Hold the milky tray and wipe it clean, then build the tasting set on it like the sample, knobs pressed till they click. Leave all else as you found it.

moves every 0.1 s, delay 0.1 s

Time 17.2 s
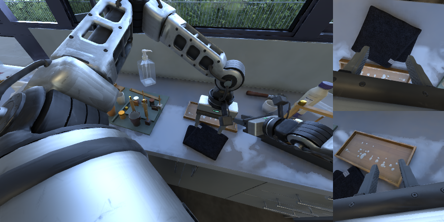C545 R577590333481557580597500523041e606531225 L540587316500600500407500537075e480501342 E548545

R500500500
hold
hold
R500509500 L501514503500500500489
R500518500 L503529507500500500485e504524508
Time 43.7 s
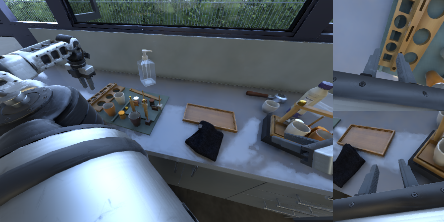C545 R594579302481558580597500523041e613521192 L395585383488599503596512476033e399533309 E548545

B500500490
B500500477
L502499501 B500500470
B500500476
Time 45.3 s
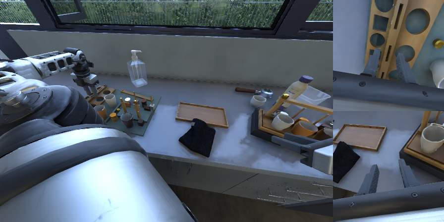C545 R594579302481558580597500523041e613521192 L393599383488599503596512475033e400534310 E548545

L500504500
hold
hold
L500500500500500500473
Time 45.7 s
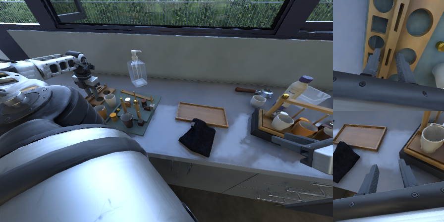C545 R594579302481557580597500523041e613521192 L393601384488599503596512475033e400534311 E548545

hold
hold
hold
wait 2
L500494500e500503500
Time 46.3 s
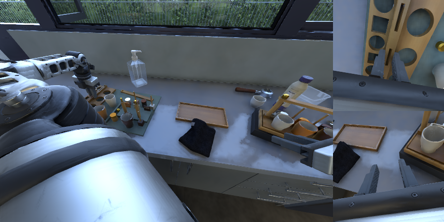C545 R594579302481558580597500523041e613521192 L393601384488599503596512475015e400534311 E548545

L500486500
L502472499
L505458498500499500500
L512451497500495499500e499497499
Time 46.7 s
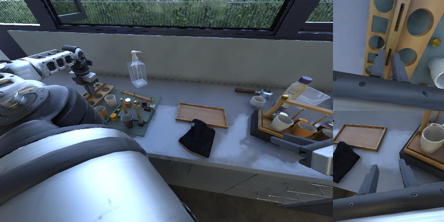C545 R594580302481557580597500523041e614521192 L394590383488599504596512476015e399533309 E548545

L521453496501489499500
L532461494501486499500
L542469492501486498500
L548478491501486498500e501493504
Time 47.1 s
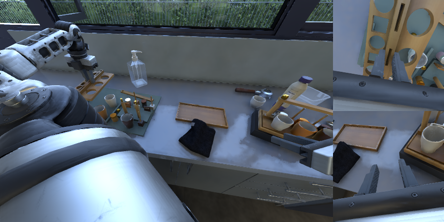C545 R594580302481558580597500523041e614521192 L407572381489599503599511494015e399532309 E548545

Re500502498 L552485490501485498500e502487505
L554490489501485498500e504491507
L554492489501486498500
L554493489500486497500
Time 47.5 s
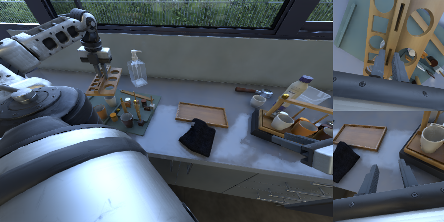C545 R594579302481558580597500523041e614521191 L430566376490599503598509517015e401528313 E548545

L554494489500485497500
L555496490501485498500
L555497490501486498500
L554498489500486498500
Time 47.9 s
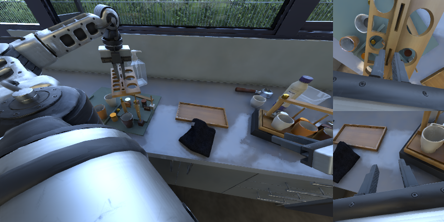C545 R594579302481558580597500523041e613521191 L454564371492600503592506538015e407527322 E548545

L553499489500485498500
L553499489500485498500
L554500489500485498500
L554501489500485498500
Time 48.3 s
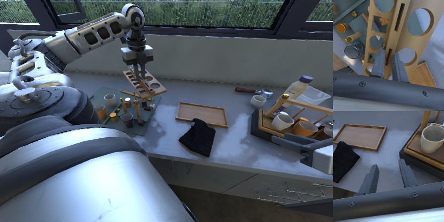C545 R594579302481558580597500523041e613521191 L477564366494600501581504558015e419528333 E548545

Re500500499 L553501489501486498500e534498523
L553502489501486498500
L553503489500485498500
L553506489500485498500
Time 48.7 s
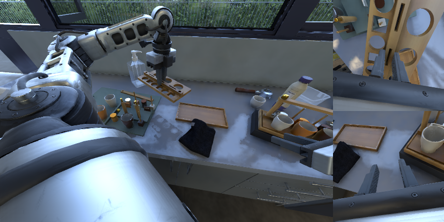C545 R594580302481558580597500523041e614522191 L501566361496600501566502575015e435528343 E548545

L553506490500485498500
Re500500499 L553507489500485498500e543499512
L552510489500486498500e545500509
L551514490500486498500e543502505
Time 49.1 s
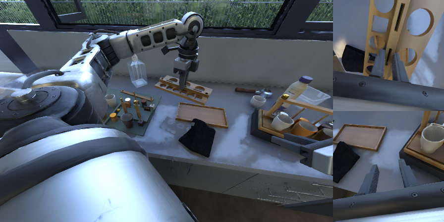C545 R594580302481558580597500523041e613521191 L524569356497600500548501588015e455528348 E548545

L548521490500485498500
L541529492500485498500
L533538493500487498500
L522543496500490499500
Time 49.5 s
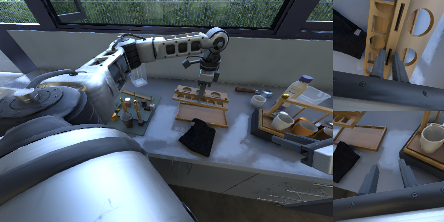C545 R594579302481558580597500523041e613521191 L543581352499600500528500596015e471532349 E548545

L513543498500494499500
L505535500
L501524500
L499512500
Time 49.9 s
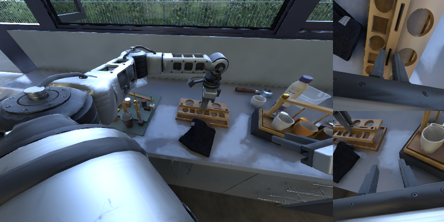C545 R594579302481558580597500523041e614521191 L546597352500600500522500597015e474539348 E548545

L499504500
hold
hold
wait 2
L500501500500499501500
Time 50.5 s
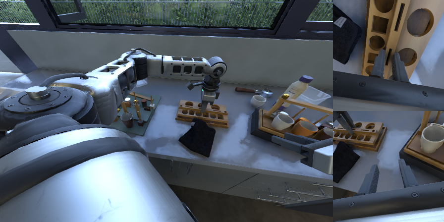C545 R594579302481558580597500523041e613521191 L546598352500600500523500597015e474539348 E548545

L500504499500499502500
L500505499
L500505499
L500504500
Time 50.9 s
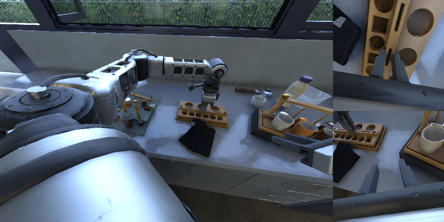C545 R594579302481558580597500523041e613521191 L546600352498600500522501598015e475540348 E548545

L500504500
L501504500
L500504500
L500504500
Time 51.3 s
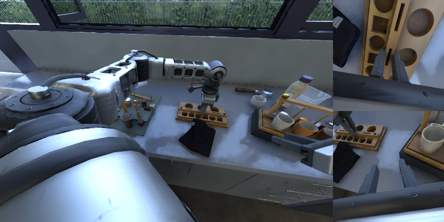C545 R594579302481558580597500523041e613521191 L546602352498600500522501598015e475541347 E548545

L500505500
hold
L500501500
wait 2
L500501500500500500517
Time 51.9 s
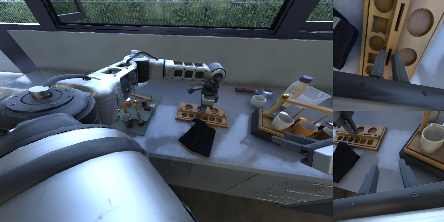C545 R594579302481557580597500523041e614521191 L546603352498600500522501598015e475542347 E548545

hold
hold
hold
L500496500
L500488500
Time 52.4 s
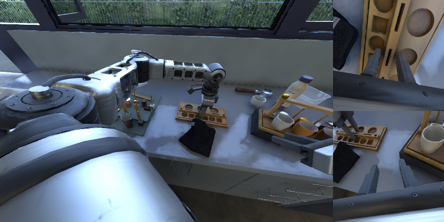C545 R594579302481558580597500523041e614521191 L546603352498600500522501598032e475541347 E548545

L493478501500501500500
L481469504
L468468508500502500500
L457475511500504500500
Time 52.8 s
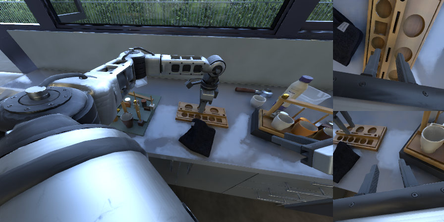C545 R594579302481557580597500523041e613521191 L541592353499600500523500597032e467537349 E548545

L451483513500504500500
L449488512500503500500
L449491512500504500500
L448492513500504501500
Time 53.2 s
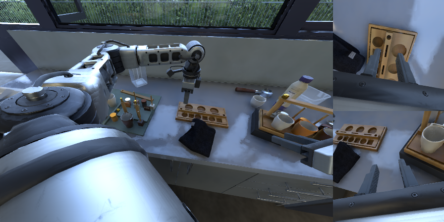C545 R594579302481557580597500523041e614521191 L519585358499600500529500596032e445533346 E548545

L448492513500504501500
L449491512500504500500
L449491512500503500500
L448491513500503500500
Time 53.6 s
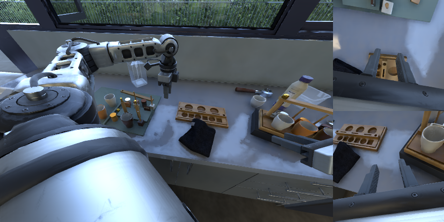C545 R594579302481557580597500523041e614521191 L496581364500600500534500594032e426530338 E548545

L448492513500504501500
L449492512500504501500
L450492512500503500500
L452494512500503500500
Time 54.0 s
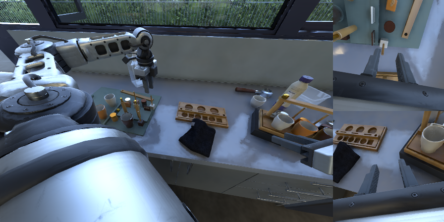C545 R594579302481557580597500523041e614521191 L474578369500600500540500592032e413527328 E548545

L459498510500503500500
L470503508500502501500
L482504505500501501500
L493502502
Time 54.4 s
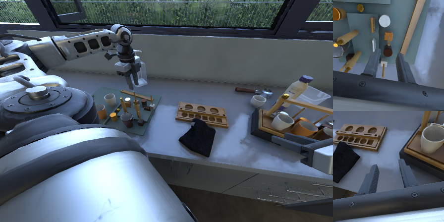C545 R594579302481557580597500523041e614521191 L458578373500600500543500590032e407526322 E548545

hold
hold
L502513499500498500500
L503525499500496500500
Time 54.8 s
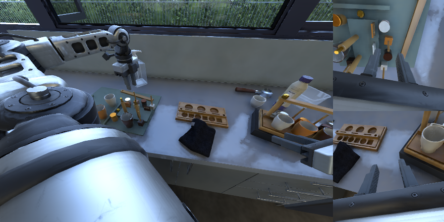C545 R594579302481557580597500523041e613521191 L457578374500600500543500590032e407526322 E548545

L502532500500496500500
L501534500500496500500e501504503
L500533500
L500530500
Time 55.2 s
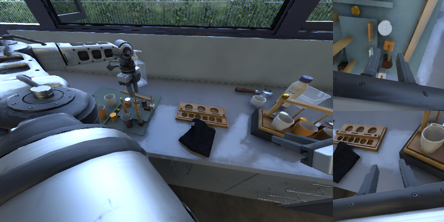C545 R594579302481557580597500523041e614521191 L458593373499600500537500593032e408527323 E548545

L499524500
L500517500
L500510500
L500504500
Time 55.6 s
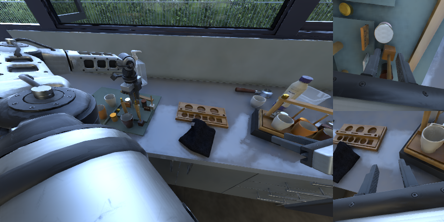C545 R594579302481558580597500523041e614521191 L458603373499600500537500593032e409527324 E548545

hold
hold
L500500500500500500479
hold
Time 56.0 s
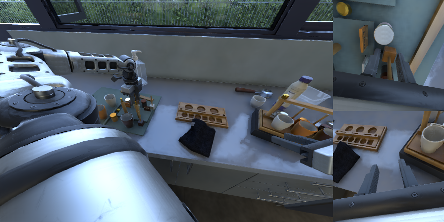C545 R594579302481558580597500523041e614521191 L458603373499600500537500593030e409527324 E548545

hold
hold
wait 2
L500494500
L500486500
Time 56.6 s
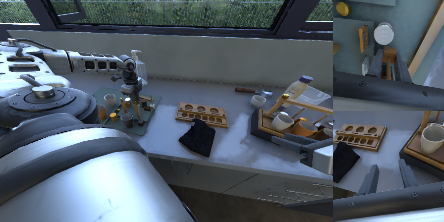C545 R594579302481558580597500523041e614521191 L458602373499600500537500593023e409527324 E548545

L501472500
L504461499500501500500
L511457496500507500500
L518460494500513500500
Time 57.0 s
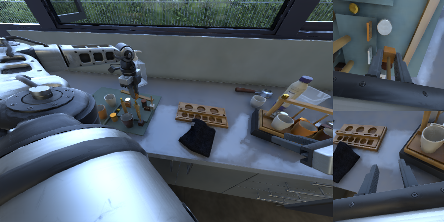C545 R594579302481557580597500523041e614521191 L460587373500600501541500591023e408526323 E548545

L527468491499516500500
L535476489499517500500
L541485487500518500500
L543493486500518500500
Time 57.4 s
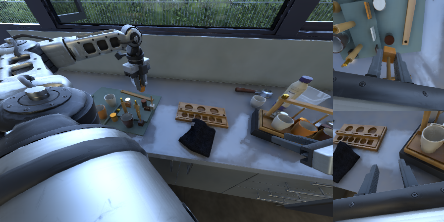C545 R594579302481558580597500523041e614521191 L474576368500600500563500577023e414528329 E548545

L544498486500518500500
L544500486500518500500
L544500486500517500500
L544500486500517500500
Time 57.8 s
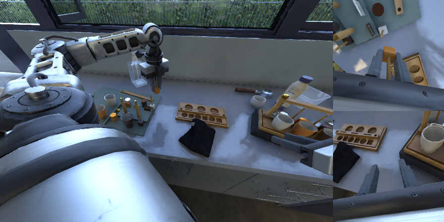C545 R594579302481558580597500523041e614521191 L494575362499600500582500557023e426530338 E548545

L545500487500518499500e535502519
L544500487500518499500e535500516
L544500486500517500500e538500515
L544501486500517500500
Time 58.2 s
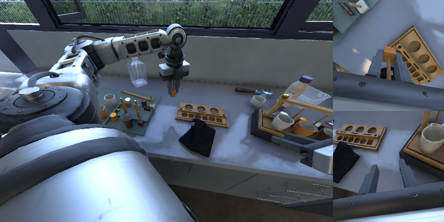C545 R594579302481558580597500523041e614521191 L513575356500600500594500533023e443530346 E548545

L544500486500518500500
L544500486500518499500
L543504486500517499500
L542509486500517500500
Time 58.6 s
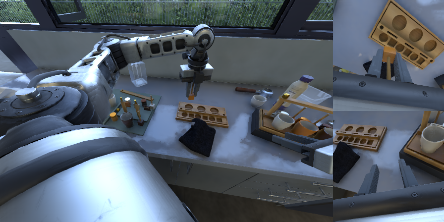C545 R594579302481557580597500523041e613521191 L533575349500600500600500507023e461531349 E548545

L539518488501518500500
L534527490501517499500
L524535493500513499500
L515538495500509500500
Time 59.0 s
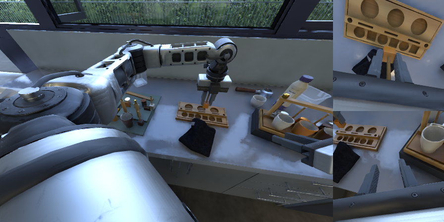C545 R594579302481558580597500523041e613521191 L547586345500600501598500482023e475536348 E548545

L507532497500505500500
L503524499
L501513500
hold
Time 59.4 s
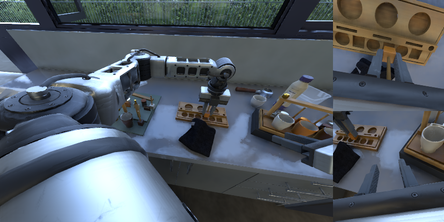C545 R594579302481558580597500523041e613521191 L549597344500600500598500478023e477540347 E548545

hold
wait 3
L499501501
L499503501
L499505500
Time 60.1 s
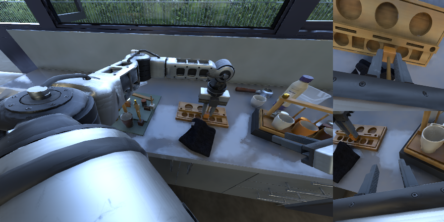C545 R594579302481558580597500523041e613521191 L549597344500600501598500478023e477541347 E548545

L500506500
L500506500
L500506500500500499500
L500506500
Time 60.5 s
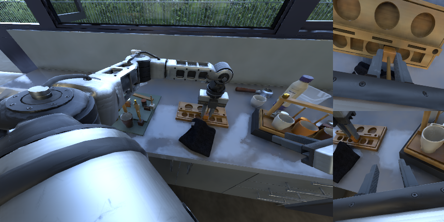C545 R594579302481558580597500523041e613521191 L549600344500600500598500478023e476542347 E548545

L500505500
L500505500
L500505500
L500505500
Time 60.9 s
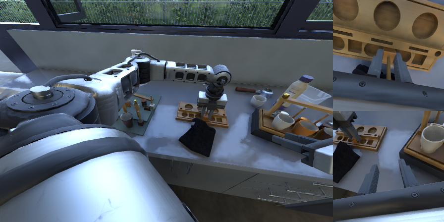C545 R594579302481558580597500523041e613521191 L549602344501600501598499478023e476543347 E548545

hold
hold
L500502499500500500511
hold
hold
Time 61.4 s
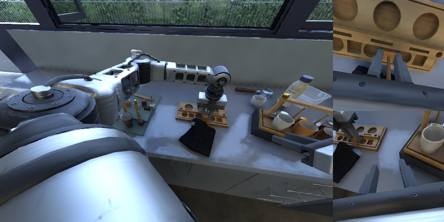C545 R594579302481557580597500523041e614521191 L549603344501600501598500478034e476543347 E548545

hold
hold
L500490500
L500476500
L500462500
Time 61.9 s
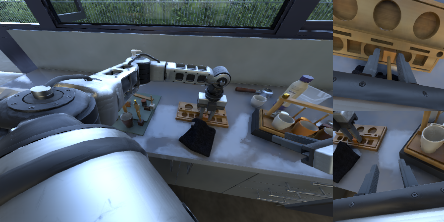C545 R594579302481558580597500523041e613521191 L549600344501600501598499478034e476541347 E548545

L499453501
L495448502
L489448503500501501500
L478454506500503501500
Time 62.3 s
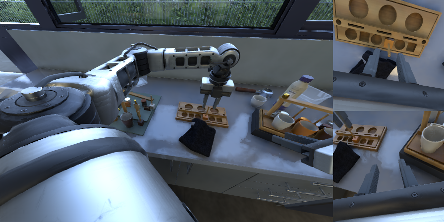C545 R594579302481557580597500523041e613521191 L547579344501600501598499478034e475532348 E548545

L467463510500503500500
L457476513500503500500e459487501
L451487515500503501500e454494499
L448495515499503501500e451500495
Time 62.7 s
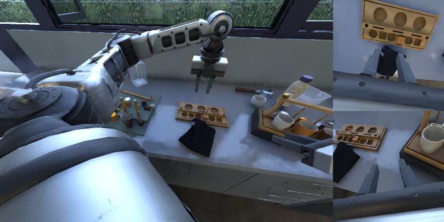C545 R594579302481557580597500523041e614521191 L532566349501600501596499473034e458528349 E548545

L447500515499503501500e450500491
L447500516500503500500
L448500515500503500500
L448502515500502501500
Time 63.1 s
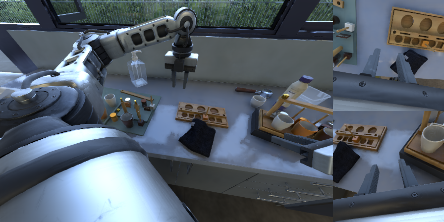C545 R594579302481558580597500523041e614521191 L508565356501600500595499469034e436528343 E548545

L448505516500502501500
L452512515500503501500
L459521512500503501500
L471526508
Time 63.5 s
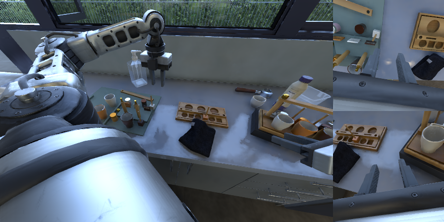C545 R594579302481557580597500523041e614521191 L487569363500600500594500465034e420528334 E548545

L485525504
L495517502
L499507501
hold
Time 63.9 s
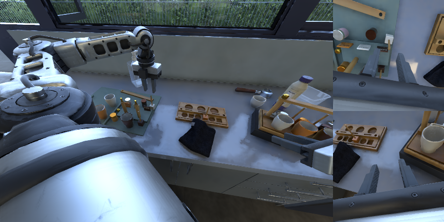C545 R594579302481558580597500523041e614521191 L481578364500600500594500465034e416528331 E548545

hold
L501512499
L502525499
L501532500500499500500
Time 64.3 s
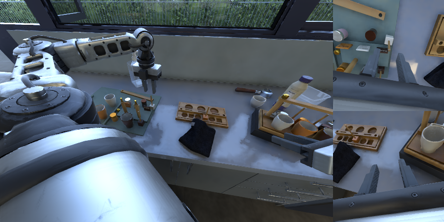C545 R594579302481557580597500523041e613521191 L481582364500600500594500465034e417529331 E548545

L501534500
L500533500
L500530500
L500524500
